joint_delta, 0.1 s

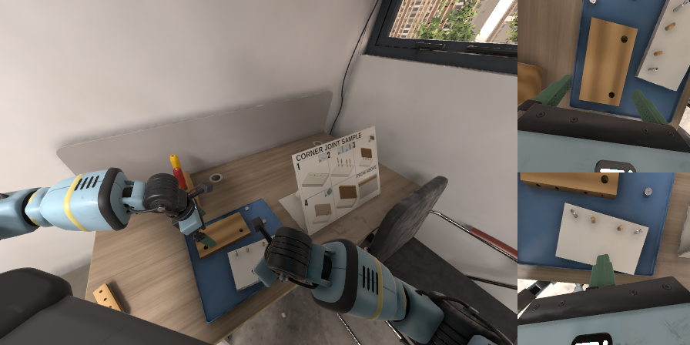R joints 73 12 -72 114 -142 97 22, 394 44 71, 25 22 -94, 88 -47 13, 0. L joints 93 65 -85 122 -111 65 11, 446 254 85, 21 -21 -95, -74 -67 -2, 110. Torso joints 415. Base. Camera 191 20 580, 73 18 -66, 23 -97 0

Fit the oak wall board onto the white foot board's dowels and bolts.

L486490496491484489518500
